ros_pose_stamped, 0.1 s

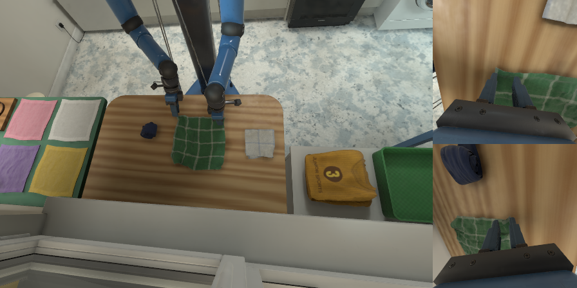R 375 -66 181, 43 -8 -90, -90 -5 -43, 22. L 403 161 169, 0 0 -100, 100 1 0, 34. Base. Camera 812 276 1028, -31 -14 -94, -8 99 -12
right_pose: {position: {x: 0.3747, y: -0.0663, z: 0.1812}, orientation: {x: -0.698, y: 0.679, z: -0.190, w: 0.125}}
right_gripper: {position: 0.0220}
left_pose: {position: {x: 0.4027, y: 0.1613, z: 0.1694}, orientation: {x: -0.705, y: -0.709, z: -0.001, w: 0.000}}
left_gripper: {position: 0.0340}
base: {forward: 0.0000, left: 0.0000, turn_left: 0.000}

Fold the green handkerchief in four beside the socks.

right_pose: {position: {x: 0.3817, y: -0.0658, z: 0.1922}, orientation: {x: -0.699, y: 0.687, z: -0.164, w: 0.115}}
right_gripper: {position: 0.0235}
left_pose: {position: {x: 0.4131, y: 0.1596, z: 0.1800}, orientation: {x: -0.705, y: -0.709, z: -0.001, w: 0.000}}
left_gripper: {position: 0.0370}
base: {forward: 0.0001, left: 0.0002, turn_left: 0.000}
